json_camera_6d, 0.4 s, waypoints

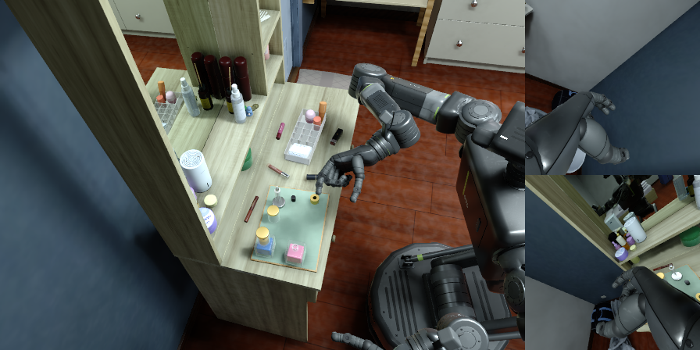R 173 43 969, -33 90 -27, -86 -18 47, 47, tips 15 4 125, 15 89 125, 6 44 75, -10 40 67, -21 39 60. L 123 331 717, -92 -14 37, 28 -90 34, 74, tips 15 -2 124, 24 -92 125, 6 -91 125, -10 -40 66, -21 -39 60. Base. Camera 1154, -9 -56 -82
{"right": {"position": [0.173, 0.043, 0.969], "rotation": [-0.381, -0.390, -0.838, -0.863, -0.175, 0.474], "gripper": 0.047, "thumb": [0.015, 0.004, 0.125], "index": [0.015, 0.089, 0.125], "middle": [0.006, 0.044, 0.075], "ring": [-0.010, 0.040, 0.067], "little": [-0.021, 0.039, 0.060]}, "left": {"position": [0.123, 0.331, 0.717], "rotation": [-0.288, -0.412, -0.865, 0.279, -0.900, 0.336], "gripper": 0.074, "thumb": [0.015, -0.002, 0.124], "index": [0.024, -0.092, 0.125], "middle": [0.006, -0.091, 0.125], "ring": [-0.010, -0.040, 0.066], "little": [-0.021, -0.039, 0.060]}, "base": [0.000, 0.000, 0.000]}

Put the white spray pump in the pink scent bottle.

{"right": {"position": [0.144, 0.018, 1.027], "rotation": [-0.415, -0.221, -0.883, -0.856, -0.234, 0.461], "gripper": 0.022, "thumb": [0.015, 0.021, 0.125], "index": [0.015, 0.069, 0.125], "middle": [0.006, 0.043, 0.075], "ring": [-0.010, 0.040, 0.066], "little": [-0.021, 0.039, 0.060]}, "left": {"position": [0.107, 0.317, 0.797], "rotation": [-0.322, -0.519, -0.792, 0.561, -0.778, 0.281], "gripper": 0.067, "thumb": [0.015, -0.008, 0.124], "index": [0.024, -0.088, 0.125], "middle": [0.006, -0.089, 0.125], "ring": [-0.010, -0.040, 0.065], "little": [-0.020, -0.039, 0.060]}, "base": [0.000, 0.000, 0.000]}
